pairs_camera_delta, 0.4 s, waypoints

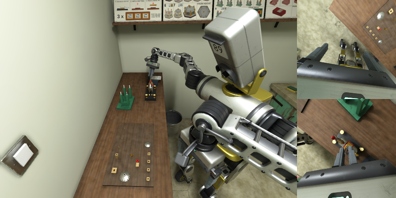R 19 -213 1261, -21 91 36, -76 -38 52, 13. L 140 205 434, 3 79 61, -47 -53 71, 110. Base. Camera 809, -3 -79 -61

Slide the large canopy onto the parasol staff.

R: position x=-2 y=-44 z=-38 rotation rx=-0.1 ry=+0.0 rz=+0.0 | L: position x=+0 y=+0 z=+0 | base forward=+0 left=+0 turn_left=+0.0
